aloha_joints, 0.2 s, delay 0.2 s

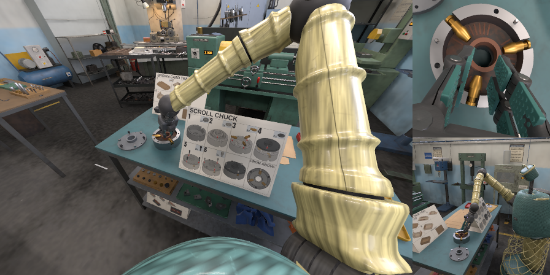R joints 135 23 41 115 -93 -37 -107, 759 -35 97, 48 14 -87, 26 -96 -1, 28. Torso joints 555. Base. Head -20 40. Camera 130 -30 553, 72 -27 -64, -35 -94 0
[2.358, 0.401, 0.707, 2.005, -1.621, -0.649, -1.867, 0.25, 0.555, 0.000, 0.000, 0.000, -0.356, 0.700]

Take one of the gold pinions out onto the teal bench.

[2.342, 0.391, 0.692, 2.006, -1.657, -0.634, -1.832, 0.25, 0.555, 0.000, 0.000, 0.000, -0.355, 0.699]
